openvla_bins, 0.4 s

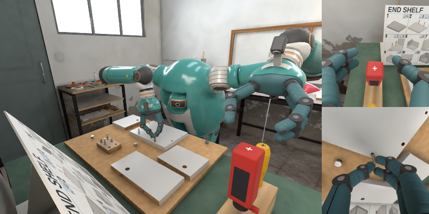R -28 108 683, 17 98 10, 96 -14 -24, 0, tips 0 -9 145, 12 8 147, -12 3 145. L 153 25 278, -59 69 -42, -70 -19 69, 61, tips 0 40 145, 12 -39 147, -12 -39 147. Base. Camera 391, -3 -95 -32

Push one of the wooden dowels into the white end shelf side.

128 132 129 128 128 128 0 128 128 128 128 128 128 128 128 128 128 128 128 128 128 128 124 128 128 128 128 128 128 128 128 128 128 128 128
